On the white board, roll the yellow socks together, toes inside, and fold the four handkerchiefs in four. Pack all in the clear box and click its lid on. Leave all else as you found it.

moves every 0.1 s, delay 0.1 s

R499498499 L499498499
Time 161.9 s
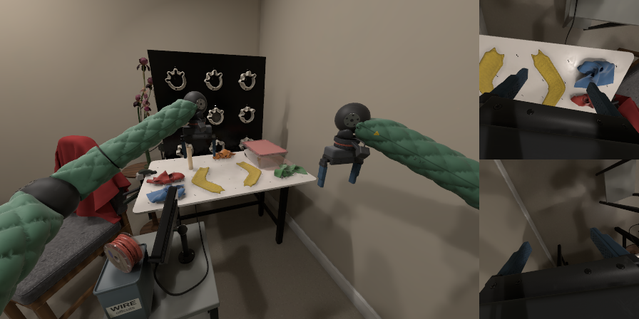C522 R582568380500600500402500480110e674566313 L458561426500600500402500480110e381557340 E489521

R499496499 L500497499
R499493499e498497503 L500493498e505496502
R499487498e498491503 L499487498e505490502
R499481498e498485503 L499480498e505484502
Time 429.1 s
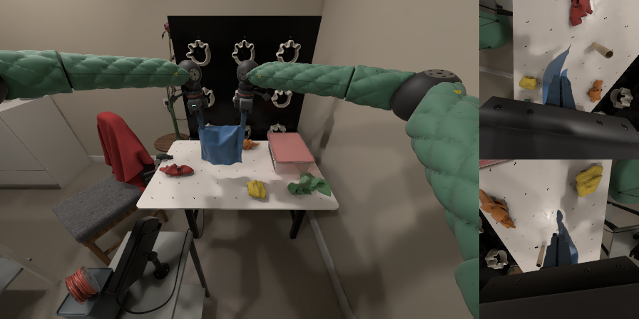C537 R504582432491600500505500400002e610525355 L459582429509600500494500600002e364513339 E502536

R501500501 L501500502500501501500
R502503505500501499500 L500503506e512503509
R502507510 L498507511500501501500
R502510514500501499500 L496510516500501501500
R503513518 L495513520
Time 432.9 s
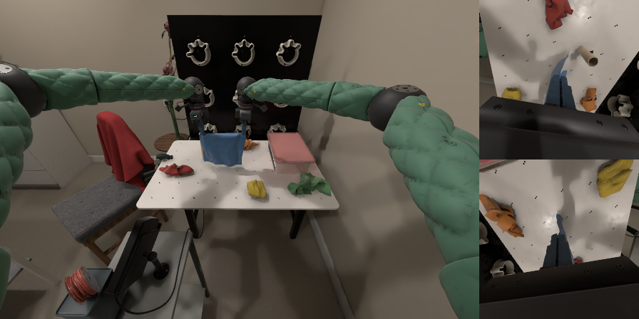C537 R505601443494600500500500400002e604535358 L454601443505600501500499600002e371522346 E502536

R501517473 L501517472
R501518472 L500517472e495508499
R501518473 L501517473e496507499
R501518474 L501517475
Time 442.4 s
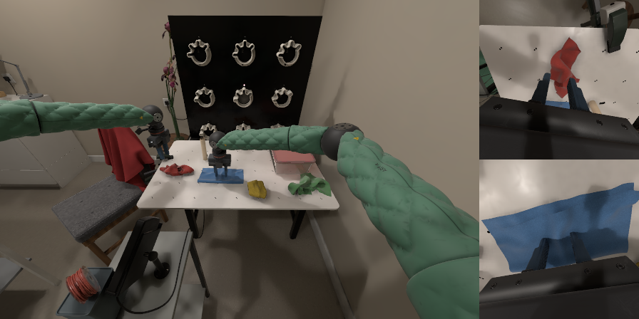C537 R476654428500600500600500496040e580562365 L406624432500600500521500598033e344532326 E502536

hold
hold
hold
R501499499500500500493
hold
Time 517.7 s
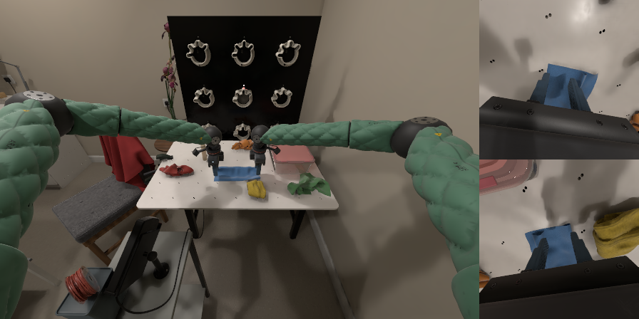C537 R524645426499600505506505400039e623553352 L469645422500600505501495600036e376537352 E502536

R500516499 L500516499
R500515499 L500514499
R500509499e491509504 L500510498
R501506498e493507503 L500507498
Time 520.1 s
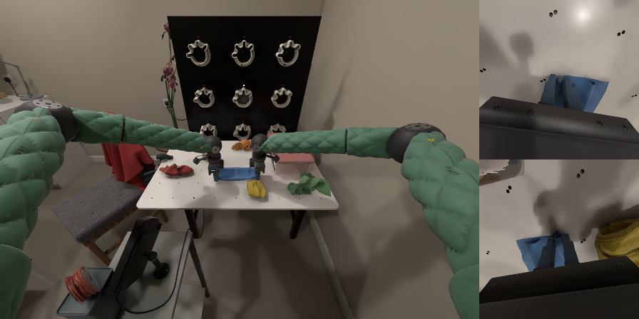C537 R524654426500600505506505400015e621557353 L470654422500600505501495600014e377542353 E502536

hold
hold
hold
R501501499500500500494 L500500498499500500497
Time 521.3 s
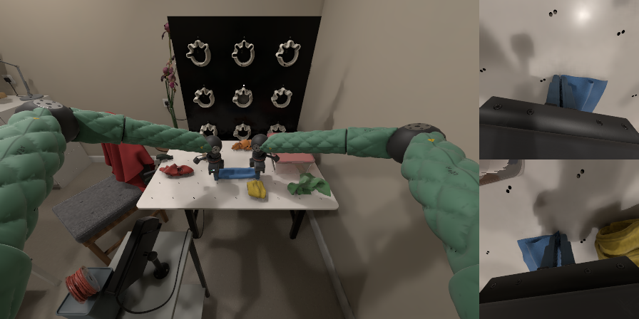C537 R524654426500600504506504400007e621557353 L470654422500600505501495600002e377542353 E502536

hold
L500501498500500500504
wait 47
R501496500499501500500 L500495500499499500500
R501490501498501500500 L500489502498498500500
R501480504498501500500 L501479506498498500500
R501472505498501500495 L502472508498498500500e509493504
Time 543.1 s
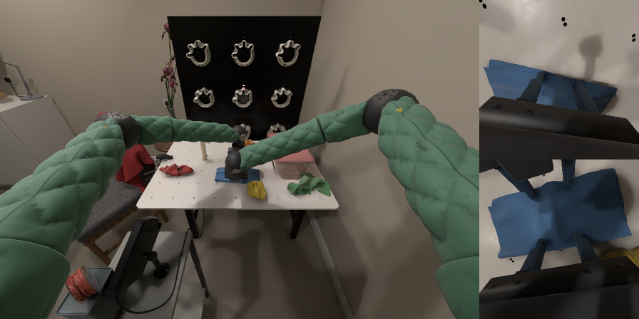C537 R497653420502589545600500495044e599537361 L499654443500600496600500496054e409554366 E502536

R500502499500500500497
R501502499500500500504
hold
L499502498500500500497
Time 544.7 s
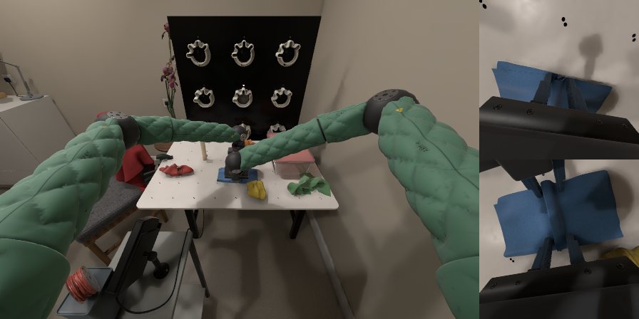C537 R497653419502589546600500496027e599537361 L499654443500600496600500495029e409554366 E502536

R500502499499500500495 L500502498500500500494
hold
hold
hold
R501502499500500500493 L500502499500500500494
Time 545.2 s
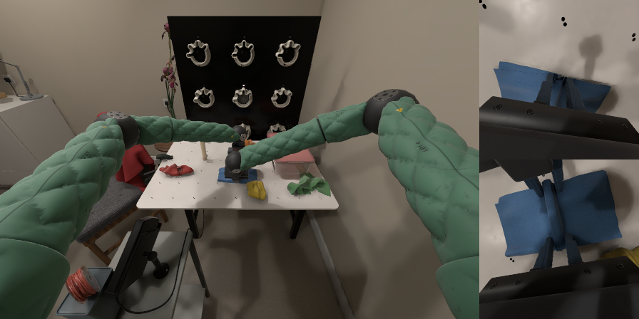C537 R497653419502589545600500496023e599537361 L499654443500600496600500495023e409554366 E502536

hold
hold
L500502498
R501502500500500500494 L500502498500500500494
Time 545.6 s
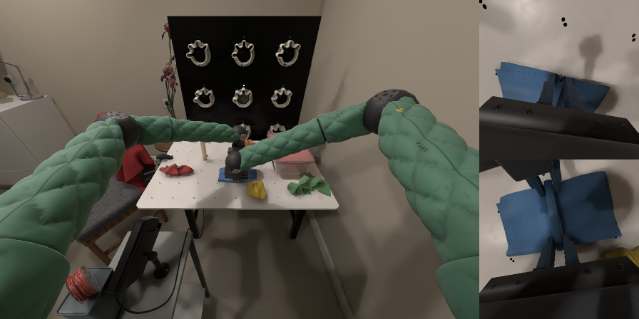C537 R497653419502589545600500496016e599537361 L499654443500600496600500495018e409554366 E502536

hold
hold
hold
R501502499500500500494 L500502498499500500495
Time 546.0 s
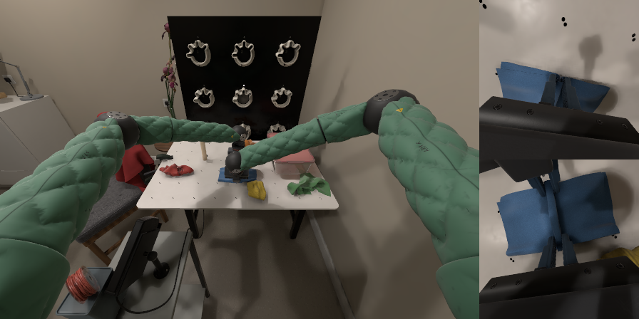C537 R497653420502589546600500496013e599537361 L499654443500600496600500496014e409554366 E502536

hold
hold
hold
R501502499500500500495 L500502498500500501496
hold
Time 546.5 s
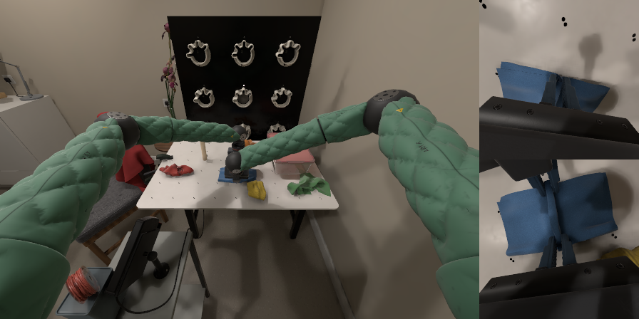C537 R497653419502589546600500496010e599537361 L499654443500600495600500496012e409554366 E502536

L500502498500500500500
hold
hold
hold
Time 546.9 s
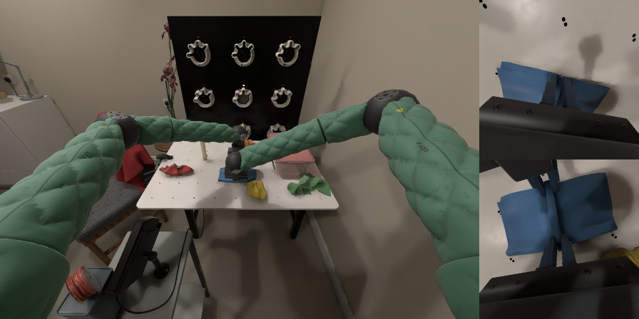C537 R497653419502589546600500496010e599537360 L499654443500600496600500496012e409554366 E502536

L500501499
R500501499
R500500499 L500500498
L500499498
R501499499
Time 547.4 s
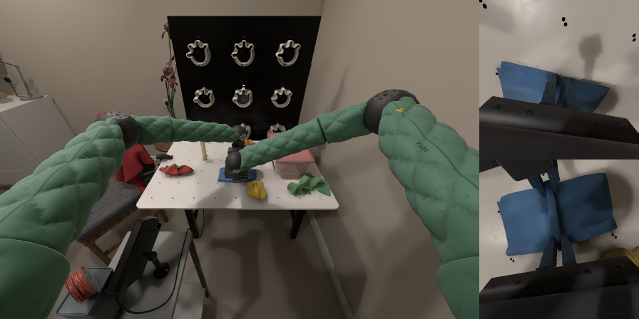C537 R497653419502589546600500496010e599537360 L499654442500600495600500496012e409554366 E502536

hold
R500498499 L500498498
R500498499
L500498499
hold
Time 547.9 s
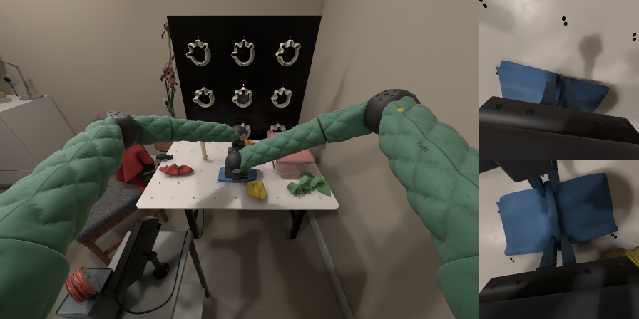C537 R497652419502589546600500496010e599537360 L498654442500600495600500496012e409554365 E502536

hold
hold
hold
R500492499 L500492499
R500485499 L500485499
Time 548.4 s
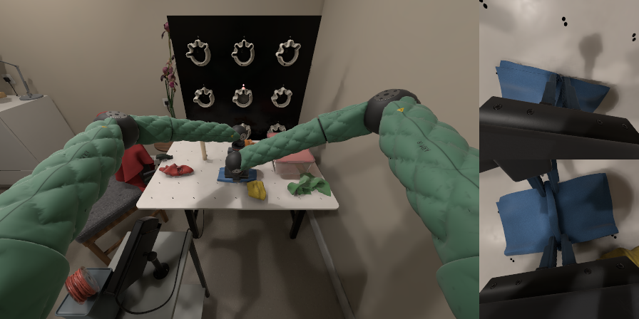C537 R497652419502589546600500496010e599536360 L498653442500600495600500496012e408553365 E502536

R500481499e497493500 L500481499
R500483498 L500482498
R500489499 L501488499
L501494499
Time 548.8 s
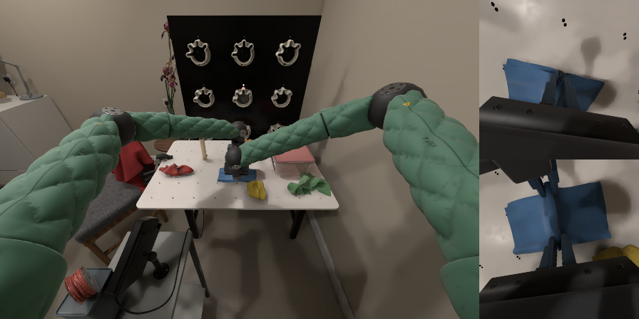C537 R497645419502589546600500496010e600532359 L498646442500600496600500496012e407550365 E502536

L501499499
hold
hold
R500498498
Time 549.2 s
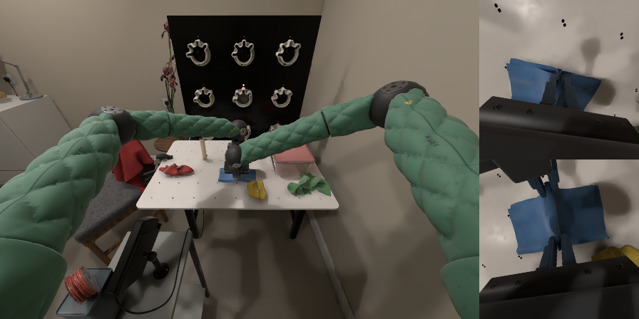C537 R497645419502589546600500496010e600532359 L498647442500600495600500496012e407550365 E502536

hold
R500498498
hold
hold
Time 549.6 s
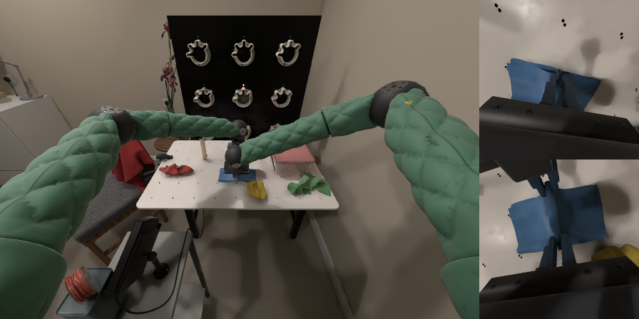C537 R497645419502589546600500496010e600532359 L498647442500600495600500496012e407550365 E502536

hold
R500502499 L500501499
R500505499 L500504499
R500509498 L500509499
R500510499 L500510499
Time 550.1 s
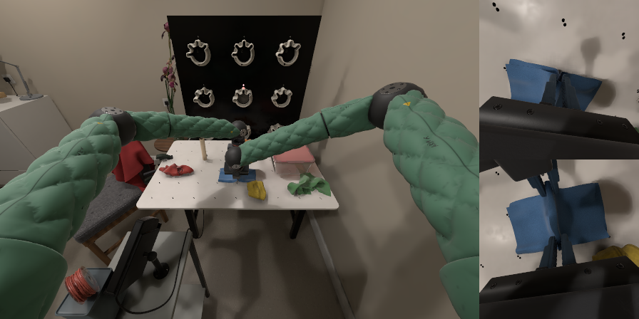C537 R497648419502589546600500496010e600533359 L499649442500600495600500496012e408551365 E502536

R500509499 L500509499
R500507499500500500515 L500506499500500500515
R500503498500500500505 L500503499500500500503
hold
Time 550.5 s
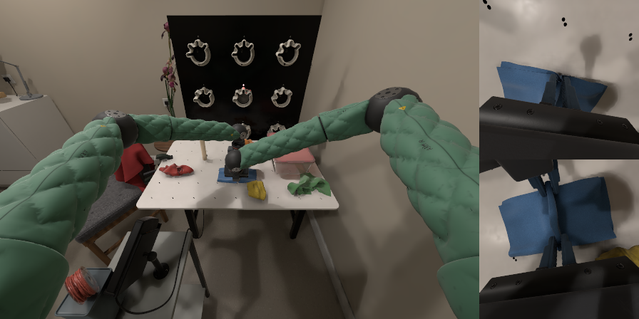C537 R497651419502589545600500496016e599536360 L498652442500600495600500496019e408553365 E502536

hold
hold
hold
R501499499500500500516 L500499499501500500516
hold
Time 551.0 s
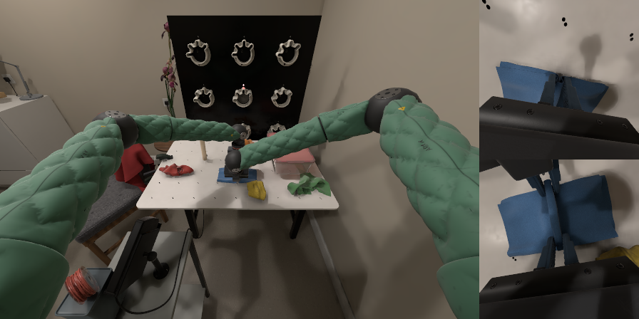C537 R497651419502589545600500496016e599536360 L498652442500600495600500496015e408553365 E502536

hold
hold
R500498499500500500515 L501498499500500500515
hold
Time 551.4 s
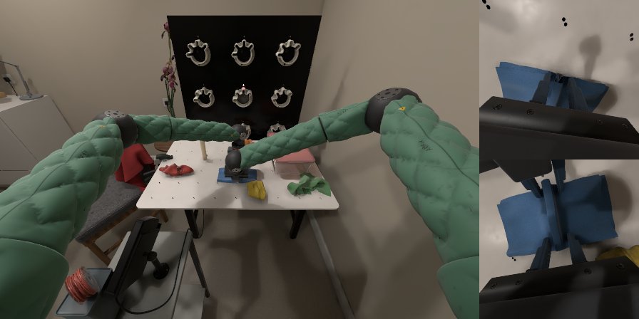C537 R497651419502589545600500496046e599536360 L498652442500600496600500496046e408553365 E502536

hold
hold
hold
R500499499
R500499500
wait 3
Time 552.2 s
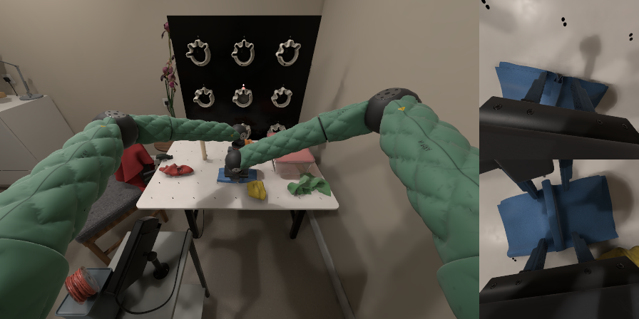C537 R497651419502589545600500496046e599536360 L499652442500600496600500496046e408553365 E502536

R497499499 L496499499
R493500499 L493499499
R494502499 L494501499
R498503499e492508503 L498503499
R501503499e494505502 L500504499
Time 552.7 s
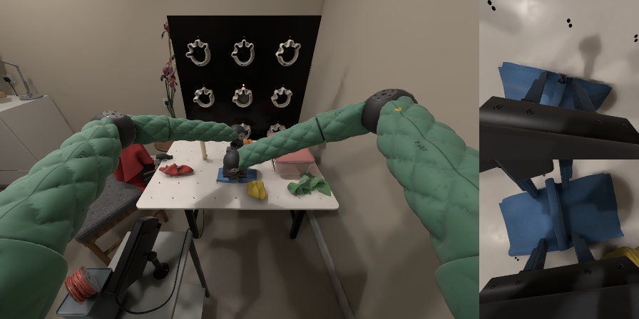C537 R496652419502589545600500496046e598537360 L497653442500600496600500496046e407554365 E502536

R501503499e494507502 L501503499e512507502
Re495509502 Le511508502
hold
hold
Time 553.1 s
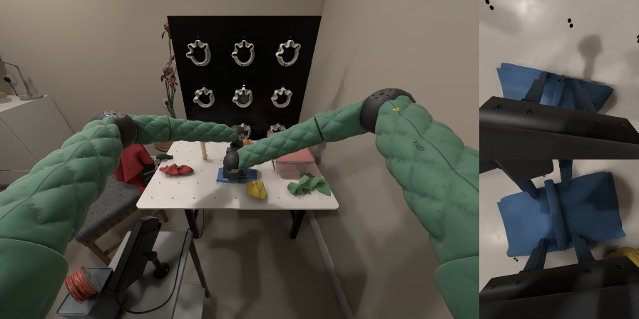C537 R495653420502589546600500496046e597537361 L497654443500600496600500496046e407554366 E502536

R500502499500500500491 L500502499500500500494
hold
hold
hold
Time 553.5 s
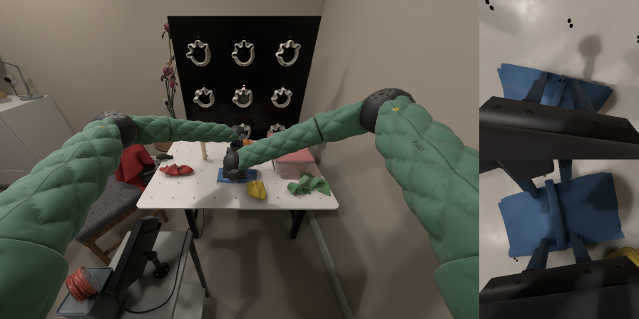C537 R495652420502589546600500496037e597537361 L497654443500600496600500496040e407554366 E502536

R500502499499500500496 L500502498499500500494
hold
hold
R501502499500500500493 L500502498500500500494
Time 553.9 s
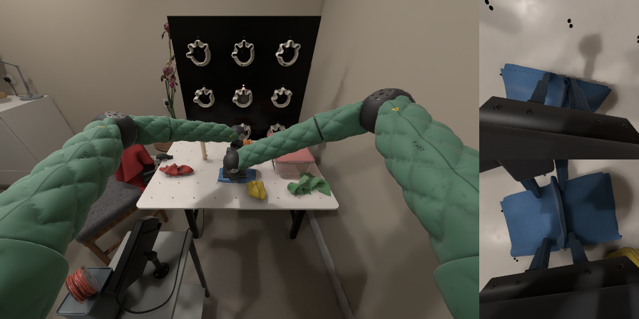C537 R495652420502589545600500496033e597537361 L497654443500600495600500496035e408554366 E502536

hold
hold
hold
R500502499500500500495 L500502499500500500494
hold
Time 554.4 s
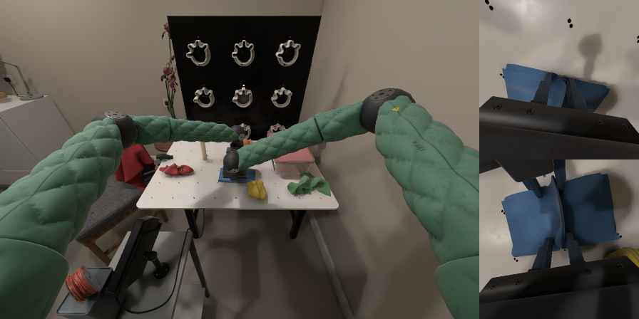C537 R495652420502589546600500496022e597537361 L497654443500600496600500496023e408554366 E502536

hold
hold
R500502498500500500493 L500502498500500500494
hold
hold
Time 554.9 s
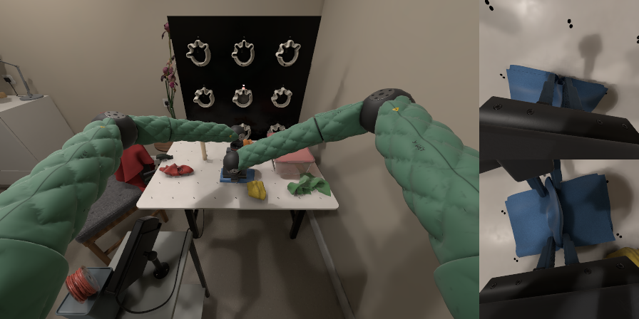C537 R495652420502589546600500496016e597537361 L497654443500600496600500496018e407554366 E502536

hold
R501502499499500500494 L500502498500500501494
hold
hold
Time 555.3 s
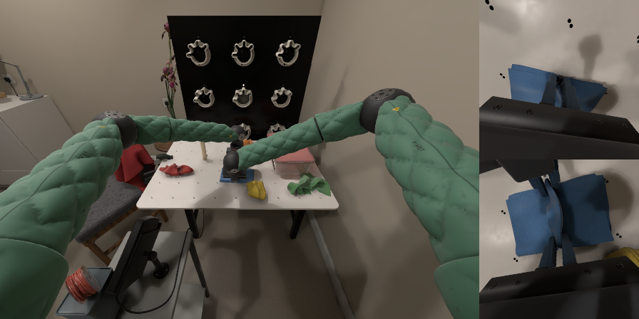C537 R495652420502589545600500496011e597537361 L497654443500600496600500496012e408553366 E502536

hold
R500502498500500500496 L499502499500500500496
hold
R500502498500500500503 L499502498500500500497
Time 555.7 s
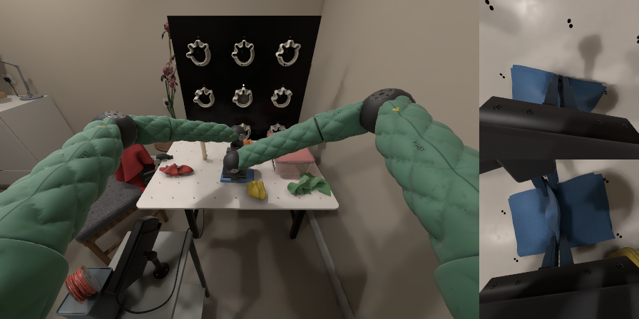C537 R495652420502589546600500496004e597537361 L497654443500600496600500496006e408554366 E502536

hold
R501502498499500500495
L500502499
hold
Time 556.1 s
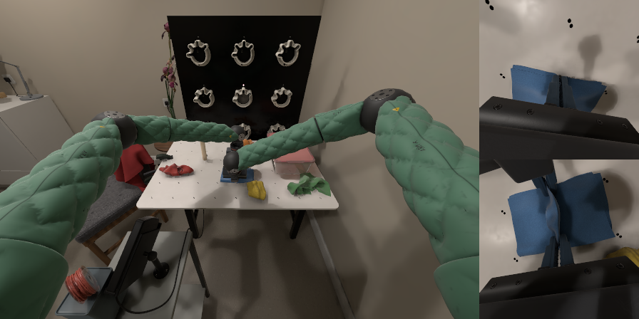C537 R495652420502589545600500496002e597537361 L497654443500600496600500496003e407554366 E502536

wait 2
R500501498 L500500499
R500500498500500500500 L500499499
R500499498 L500498499
R500498498
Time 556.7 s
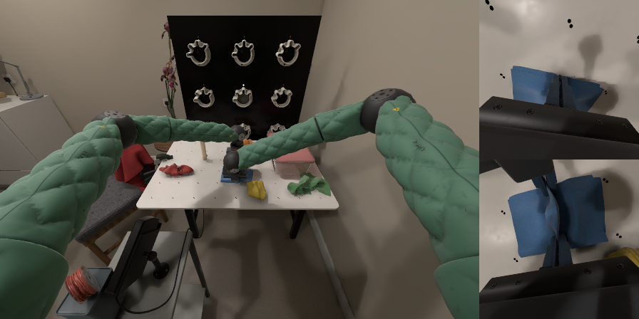C537 R495652419502589545600500496002e597536361 L497653443500600496600500496003e407553365 E502536

L500498498
hold
hold
R500499499
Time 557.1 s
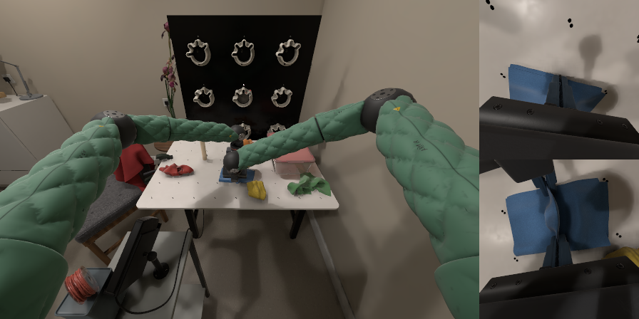C537 R495652419502589545600500496002e597536360 L497653442500600496600500496003e407553365 E502536

hold
R500496499 L500496499
R500491499 L500491499
R501484499 L500483499
R501477499 L500476499
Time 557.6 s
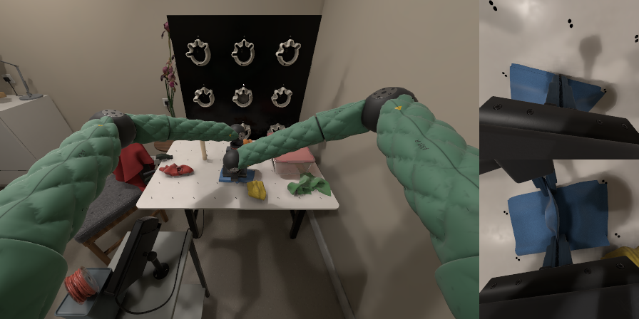C537 R495649419502589545600500496002e598535360 L496651442500600496600500496003e406551365 E502536

R501472499e501487498 L501471499
R500469499 L501468499
R501468499 L502468499
R505468499 L504468499
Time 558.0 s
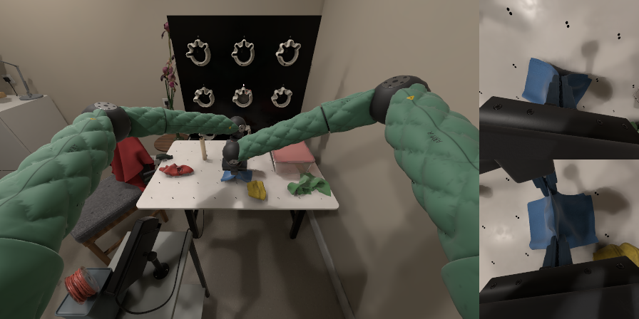C537 R496638419502589545600500496002e600527358 L497639442500600496600500496003e405545364 E502536

R510469499 L509469498
R514473498e511488494 L514472498
R519478498 L520478498
R525485498 L525486498
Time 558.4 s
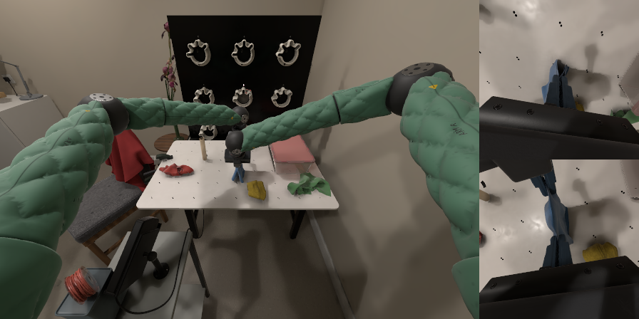C537 R501627419502589545600500496002e606520355 L502628442500600496600500496003e407540365 E502536

R532491497 L532492497
R537494497e527501489 L536494497e538505508
R535495498e523501490 L535495497
R528496498 L528495497
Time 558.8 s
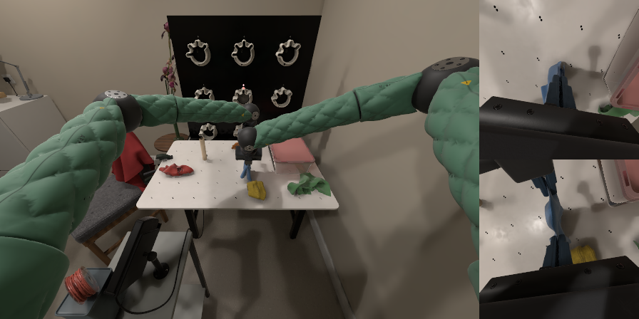C537 R515625418502589545600500496002e617518349 L516626441500600496600500496003e418539367 E502536

R517497498 L517496498
hold
hold
L498499499
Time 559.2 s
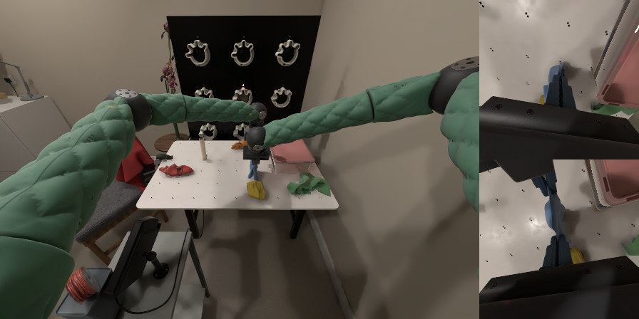C537 R518624418502589545600500496002e621518348 L519625441500600496600500496003e421539368 E502536

hold
hold
hold
hold
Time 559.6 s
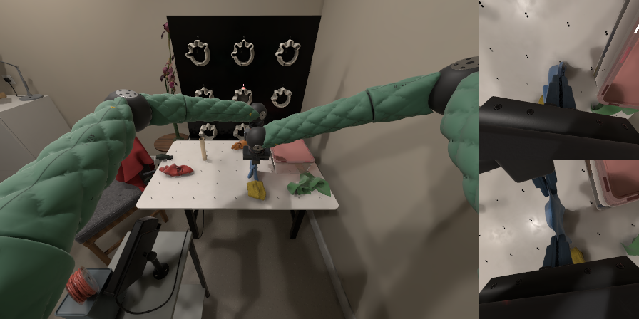C537 R518624418502589545600500496002e621518348 L520625441500600496600500496003e421539368 E502536

hold
hold
hold
hold
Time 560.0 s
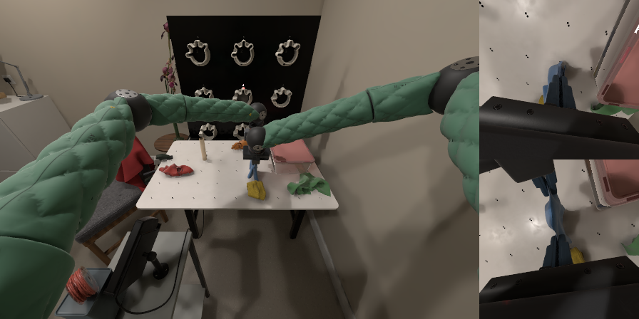C537 R518624418502589545600500496002e621518348 L520625441500600496600500496003e422539368 E502536

hold
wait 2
R501498499 L501498499
R511499498 L511499498
R523500497 L522500498
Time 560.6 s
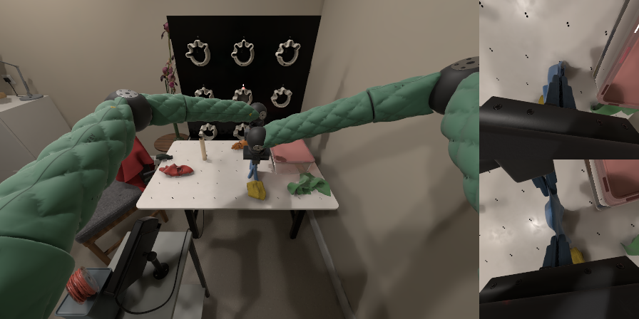C537 R520624418502589545600500496002e623518347 L521625441500600496600500496003e423540368 E502536

R531502497e519506491 L530502497
R529503498e516505492 L529503497
R516506498500500498500 L517506498500500498500
R502509499500500495500 L502508499500500496500
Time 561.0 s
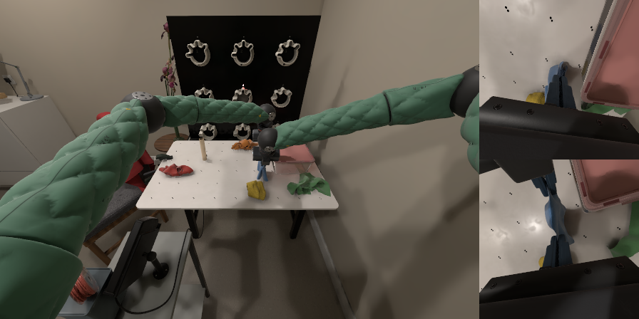C537 R530627418503589545600499496002e629519343 L531628441501600495600499496003e431542369 E502536

R490512499500500494500 L490511500500500494500
R486513500500500494500 L487513500500500494500
R486513499500500494500 L486513499500500494500
R486511500500500493500 L486511499500500493500
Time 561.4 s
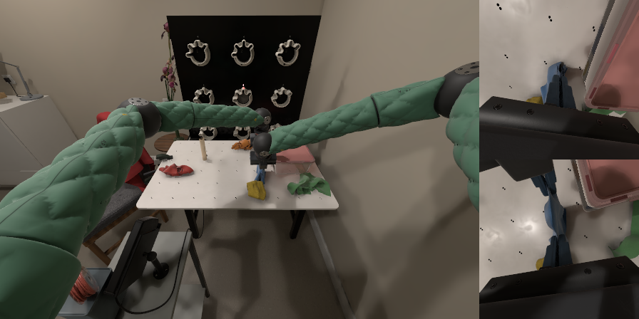C537 R527632418509589545600491496002e622520348 L528633441508600495600492496003e425546368 E502536

R483509499500500493500e465506518 L482508500500500492500
R479509499499500493500e463506518 L479509499499500492500
R478510500499500492500e461508518 L477510500499500492500
R478512500500500491500e459511518 L478511500500500492500
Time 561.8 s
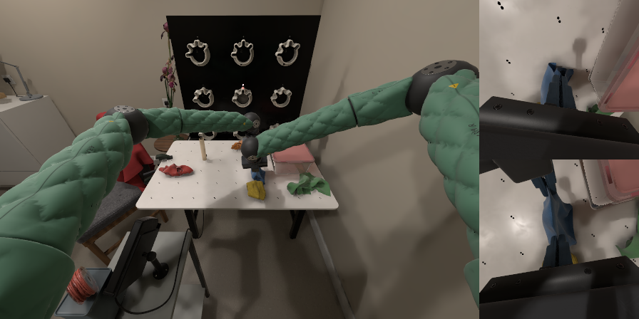C537 R518637418520587544598480496002e609521354 L519638441520598494598480496003e413552367 E502536

R478512500500500491500e458512517 L478513500500500491500
R479512500500500491500e458514516 L479513500500500491500
R480513500500501491500e457516515 L479513500500500491500
R480514499500500491500e459516513 L481513500500500491500
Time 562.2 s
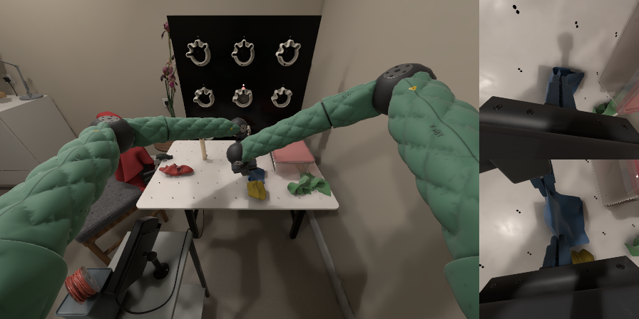C537 R511642419530585544595469496002e593523359 L512643441530595495595469496003e402559363 E502536

R483514499500500492500e462517511 L483514500499500491500
R486511500500500492500 L486512500499500492500
R489510500500500493500e472520508 L489510499500500493500
R491509499500500494500e481526507 L491509499500500494500
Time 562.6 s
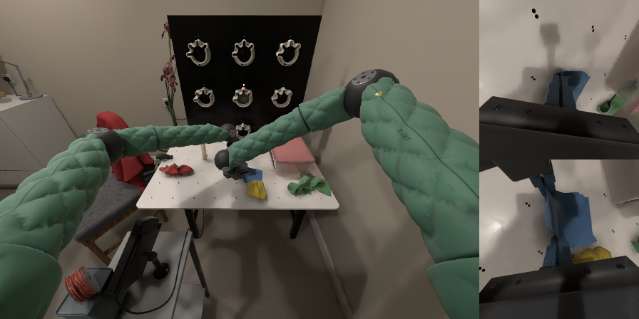C537 R505648419539581544591459496002e581527362 L506649442541591494591458496003e394566360 E502536

R495507499500500495500e487527506 L495506499500500495500
R497504499500500496500e492522504 L497504499500500496500
R499501499500500497500e493517503 L499501499
L500499499500500499500
